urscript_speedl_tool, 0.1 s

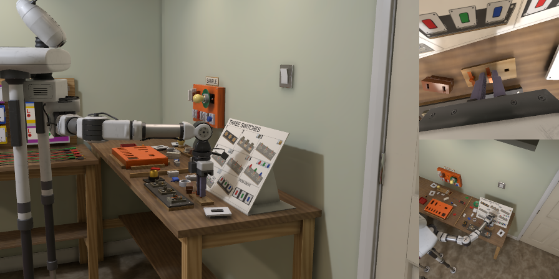R -24 466 1580, 0 100 0, 39 0 -92, 15. Base. Camera 1348, 0 17 99, 100 -1 0

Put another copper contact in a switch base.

speedl(in_tool([0.000, 0.000, 0.000, 0.00, 0.00, 0.00]), a=5)
rq_move(239)
set_base([0.000, 0.000, 0.00])
